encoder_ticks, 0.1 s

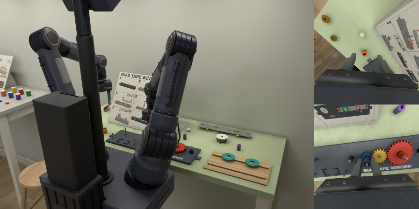R joints -33 27 3 122 -25 45 57, 317 -41 62, 0 0 -100, -2 -100 0, 25. L joints -24 2 -30 114 -21 64 48, 353 298 151, 0 0 -100, 71 -71 0, 61. Torso joints 493. Base. Camera -662 -608 663, 81 46 -37, 48 -87 -2
1675,2360,2084,3438,1761,2565,2700,25,1774,2074,1704,3342,1806,2771,2599,61,493,0,0,2048

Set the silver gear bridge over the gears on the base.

1675,2349,2088,3434,1767,2580,2695,30,1774,2074,1704,3342,1806,2771,2599,61,493,0,0,2048
